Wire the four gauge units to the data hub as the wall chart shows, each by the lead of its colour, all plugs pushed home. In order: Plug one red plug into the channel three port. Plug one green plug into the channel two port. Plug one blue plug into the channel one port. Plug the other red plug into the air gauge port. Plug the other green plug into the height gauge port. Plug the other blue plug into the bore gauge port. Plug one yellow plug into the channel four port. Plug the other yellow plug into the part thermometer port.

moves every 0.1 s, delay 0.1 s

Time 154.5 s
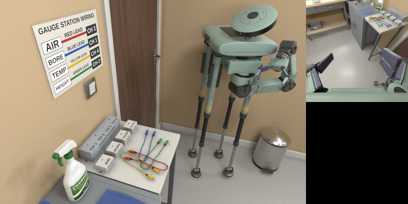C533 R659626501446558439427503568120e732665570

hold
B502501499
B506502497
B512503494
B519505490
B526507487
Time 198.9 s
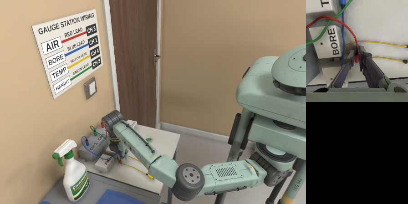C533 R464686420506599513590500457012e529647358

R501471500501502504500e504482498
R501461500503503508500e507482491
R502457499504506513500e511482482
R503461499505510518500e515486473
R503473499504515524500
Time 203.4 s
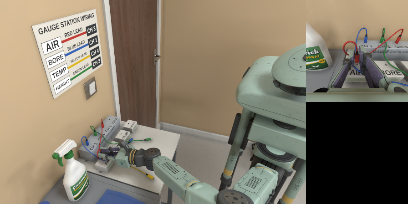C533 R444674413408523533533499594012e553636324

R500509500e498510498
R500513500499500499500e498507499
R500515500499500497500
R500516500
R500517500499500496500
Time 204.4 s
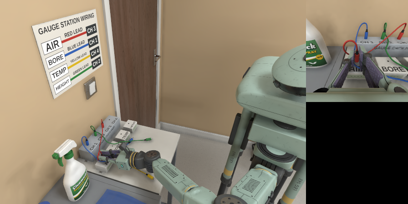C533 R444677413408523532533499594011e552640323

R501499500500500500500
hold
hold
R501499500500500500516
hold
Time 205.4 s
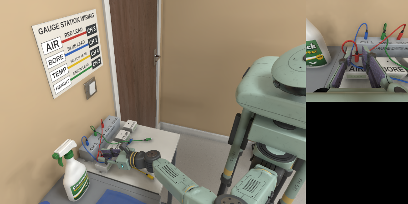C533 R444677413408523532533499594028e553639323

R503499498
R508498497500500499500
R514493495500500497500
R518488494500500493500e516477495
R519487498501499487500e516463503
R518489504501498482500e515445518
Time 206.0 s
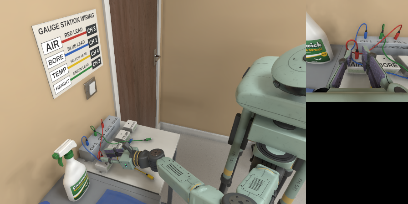C533 R451674411410530532532496594028e559629322

R517489507501497480500e515442525
R519488511501496479516e510463520
R525490520501495477500e498486514
R531494529500495475500e486500513
R534496538499494472500e471512519
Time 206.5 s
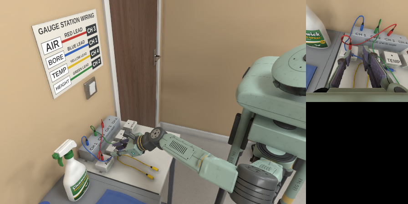C533 R463668418426561527521483596039e560614331

R538498548499493469500e455523531
R541502554497491467500e445531546
R540507555495489467500e444536560
R536514551494488466500e449538570
R528520542491487465500e463528573
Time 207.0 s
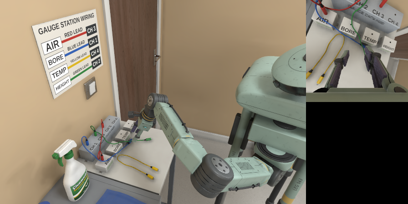C533 R483668444469594515494482598044e534630357

R519520529491488470500e479513562
R510515516493491479500e491505541
R503509505496495489500e496503521
R500504501
hold
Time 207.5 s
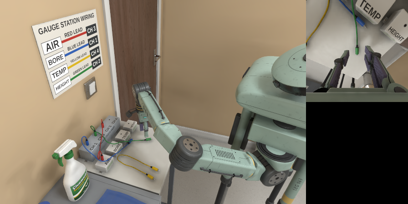C533 R490676455507600502475500597044e528633377

R500501500500500500500
hold
R500506501500500501482
R501515501
R501520500499500502500
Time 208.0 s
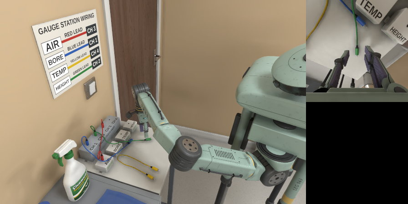C533 R490679455506600502475500597038e528635376

R500521500
R501518501e499505497
R501515500
R500509500
R500506500
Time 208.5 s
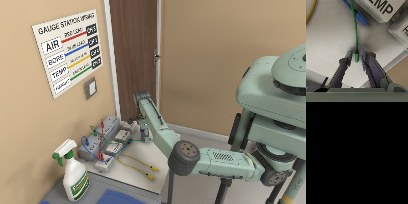C533 R490688455505600501475500597026e527638375

hold
hold
R500500500500500500474
hold
hold
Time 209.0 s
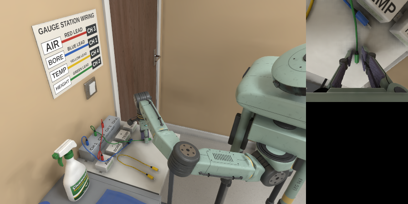C533 R491689455505600501475500597021e527639374

hold
hold
hold
hold
hold
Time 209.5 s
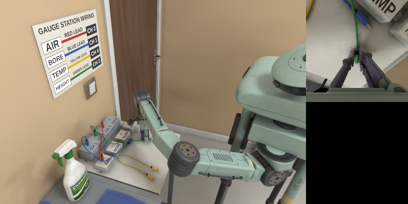C533 R491689456505600501475500597012e527639374

R501493504
R502484509501501502500
R502471516504504511500
R500461521507508520500e509474494
R493459525508510527500e508479493
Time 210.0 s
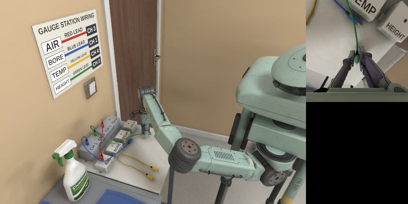C533 R491677462490599506481492598012e529632375

R485462528508511532500e501498496
R476471528507511534500e497509498
R470480527506510534500
R467489523505509536500
R467499518503509537500
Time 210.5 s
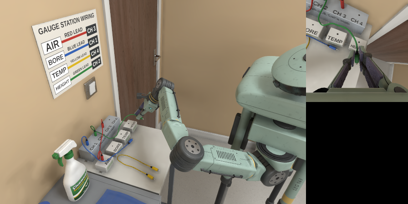C533 R478663476437574523510479597012e529632373

R472508512502508537500
R479514507501506536500
R487519504500505536500
R495521502500504534500
R500518501500502526500
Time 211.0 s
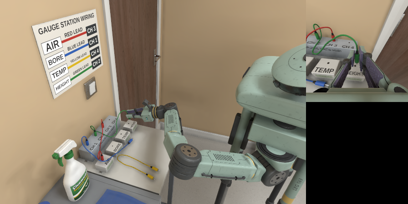C533 R468670480408520532532493595012e527641371

R501512500500501516500
R500507500500500507500
hold
hold
hold
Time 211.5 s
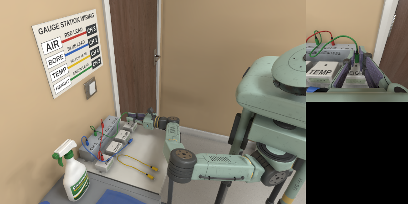C533 R469673480406506533533497594012e526645373

R499502499
R499504498500500501500
R499506498
R500506499
R500505500
R499507500
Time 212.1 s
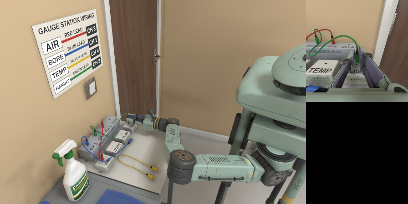C533 R468675480406505533533497594012e525647373

R500510500499500498500
R499514500
R500516500498500497500
R500518499498500496500
hold
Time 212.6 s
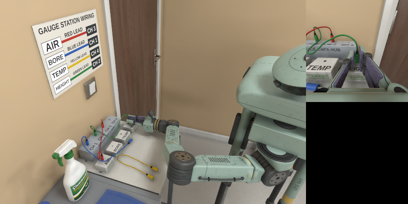C533 R468677480406505533533498594012e525649373

hold
R500505499499500498500e501495500
R500499499499500499500
R500498499
R500498499500500500500
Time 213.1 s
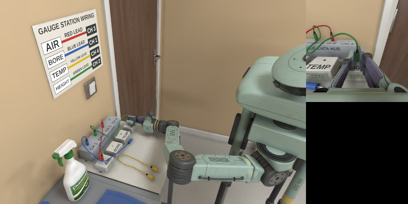C533 R468678480406507533533498594012e525647373

hold
hold
R500500500500500500500
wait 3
R500500500500500500516
hold
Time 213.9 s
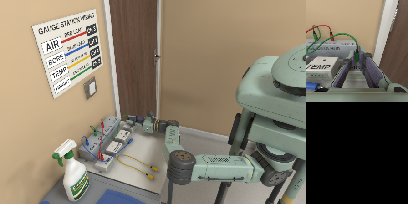C533 R468678480406507534534497594012e525647373

hold
hold
hold
R503499498
R507498497
